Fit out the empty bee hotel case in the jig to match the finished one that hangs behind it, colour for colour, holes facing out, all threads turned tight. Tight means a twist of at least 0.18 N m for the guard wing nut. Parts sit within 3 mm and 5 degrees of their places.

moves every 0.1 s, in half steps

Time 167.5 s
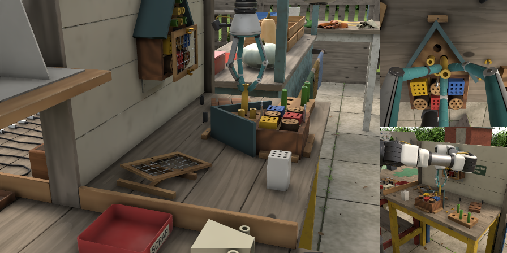C519 R537576547500600501578499563013t500490699i512508699m488507699e603511605

R501510494
R501512494
R504512497
R503514499
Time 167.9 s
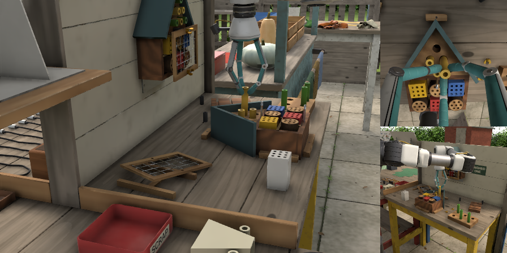C519 R537578547503600504578496563013t500490699i512508699m488507699e601512603

R503514499t500511497i482490493m519492493
R503514499
R503514499
R503512499
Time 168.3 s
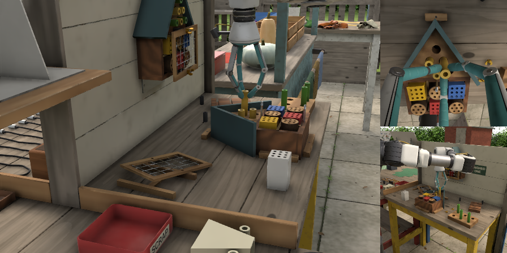C519 R537581547503600504578496563013t500490699i512508699m488507699e601513603

R503512499
R503512499
R504514497
R502514496
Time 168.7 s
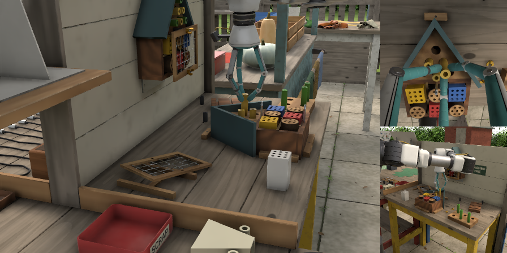C519 R537583547503600504578496563013t500490699i512508699m488507699e602513603

R502514496
R501514498
R503514499
R503512499
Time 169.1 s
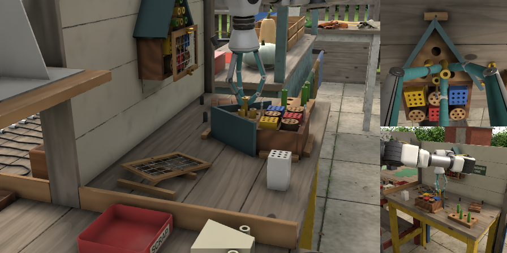C519 R537586547503600504578496563013t500490699i512508699m488507699e602514603

R503512499
R503512499
R504514497
R504514497
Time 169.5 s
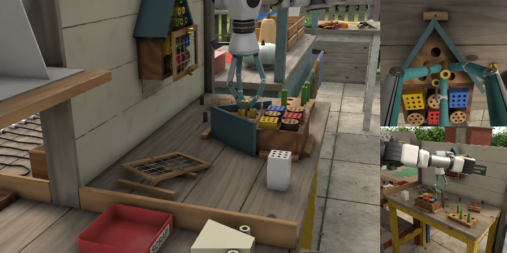C519 R537588547503600504578496563013t500490699i512508699m488507699e602515603

R504514497
R503514499
R503514499
R503514499
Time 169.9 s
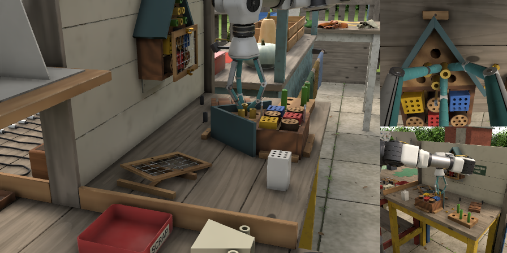C519 R537590547503600504578496563013t500490699i512508699m488507699e602516603

R504514497
R504512497
R504512497
R503512499
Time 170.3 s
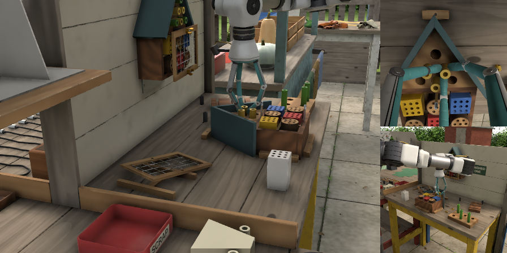C519 R537592547502600504578496563013t500490699i513508699m488507699e602516603

R503496499
hold
hold
Ri481492492
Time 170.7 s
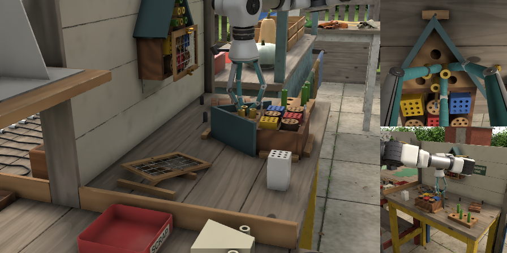C519 R537592547503600504578496563013t500490699i513508699m488507699e602516603

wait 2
Rt500506498i490496497m509495497
Rt500499500i500500501m501500500
Ri501500500m499501500
Rt500499500i501501500m499501500
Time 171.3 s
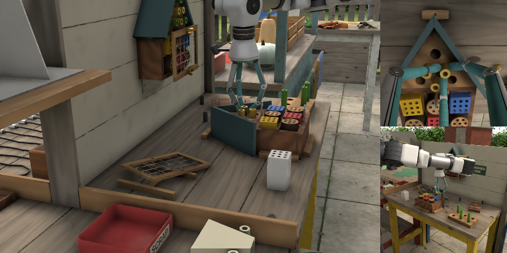C519 R537592547503600504578496563016t500488700i514508700m487507699e602516603

Rt500498500i501501500m499501500
Rt500498500i502502500m498501500
Rt500493500i504502500m496502500
Rt500494500i505503500m497502500
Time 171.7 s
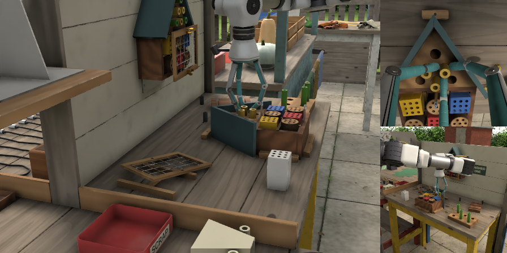C519 R537592547503600504578496563024t500482700i515509699m484510700e602516603

Ri506503500m499501500
Ri506503501
R503486499i507503501
R504464502500502500500i507503501
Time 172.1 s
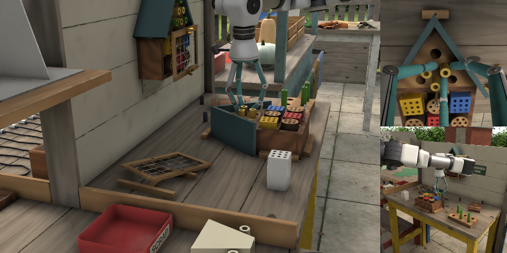C519 R537592547503600504578495563027t500480700i517510699m483510700e602516603

R518446518499512502500i507503502
R543442548499530502500
R571452582499548502500i498499500
R592466608499562502500i494497499
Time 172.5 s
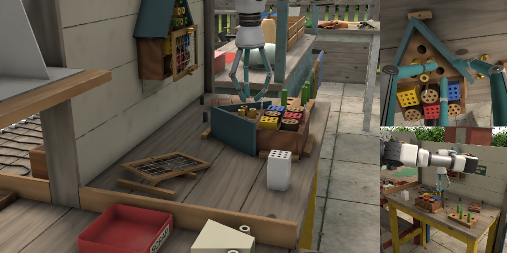C519 R542584553502600503585496553032t500480700i523513700m483510700e609512608

R603480622498568504500i494497499
R607488626498572504500
R607494626498572504500
R607496626497572501500
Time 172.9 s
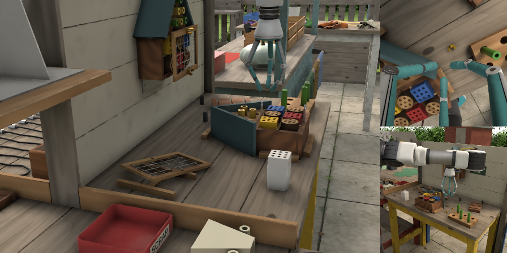C519 R560582575501600501599499513027t500480700i518510699m483510700e633502617

R603500622497570501500
R596502614499564502500e636428504
R579510592499554502500
R557516566499538502500
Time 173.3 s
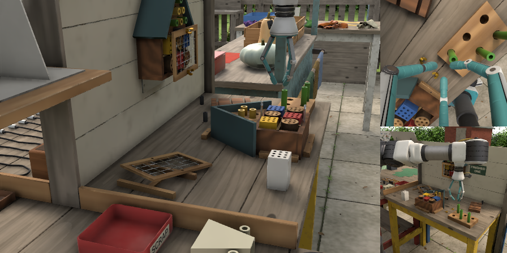C519 R574583592500600500598500480027t500480700i518510699m483510700e655490619

R535518537500524500500
R518514518
hold
hold
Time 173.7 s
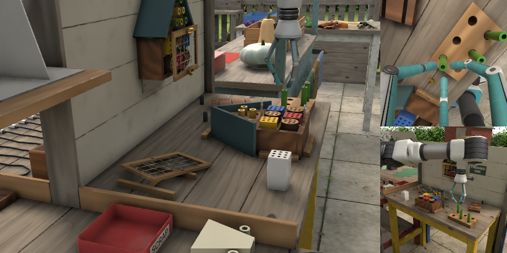C519 R577585596500600500596500472027t500480700i518510699m483510700e660487618

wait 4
R500496496
hold
hold
hold
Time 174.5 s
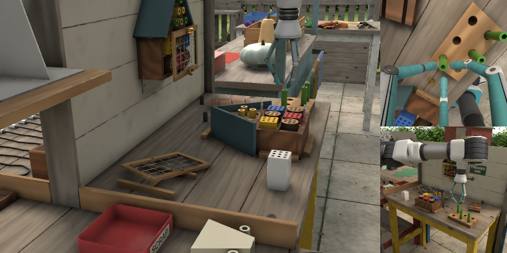C519 R577585595500600500596500472027t500480700i518510699m483510700e659488619

R501498498
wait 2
R501516498499500502500t500498500i502501500m497501500
R499532497
R499544497t500498500m498501500
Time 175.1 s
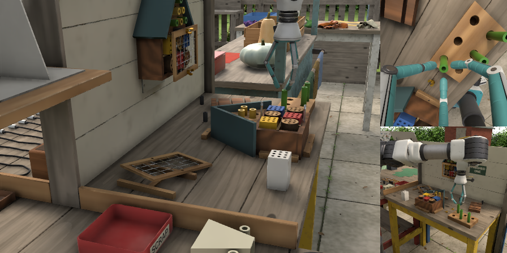C519 R577588595500600500596500472032t500478700i519511699m481511700e659488619

R499542497
R501530498
hold
hold
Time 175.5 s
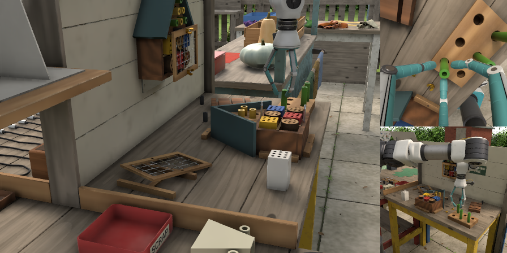C519 R576593595500600500596500472032t500478700i520511699m481511700e657489619

hold
hold
Rt500503500i498499500m503498500
Rt500505500i496498500m505497500
Rt500505500i496498500
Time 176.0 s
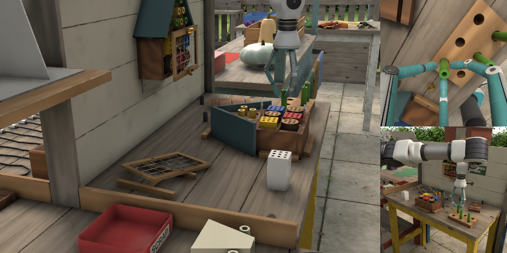C519 R576593595500600500596500472025t500482700i517509699m484509700e657489619

Rt500505500i496498500m505497500
Rt500505500i496498500m504497500
Rt500505500i496498500m505497500
Rt500501500i496498500m501500500
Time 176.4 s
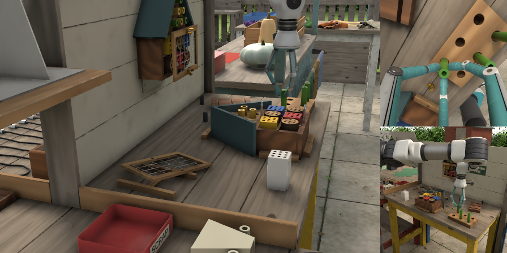C519 R576593595500600500596500472017t500486700i514508700m488507700e657489619

Rt500505498i494496498m507496497
Rt500510496i488493495m513492494
Rt500514494i483490492m518489492
R502494496t500513495
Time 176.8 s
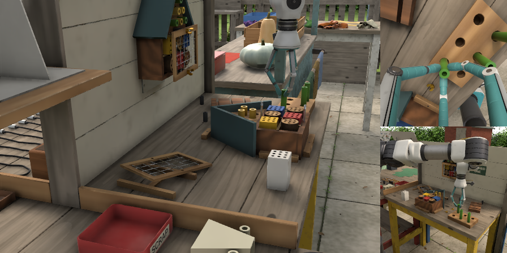C519 R576593595500600500596500472014t500488699i513507699m489506699e657489619

R502472496m518490493
R502444496
R502406496
R497378492
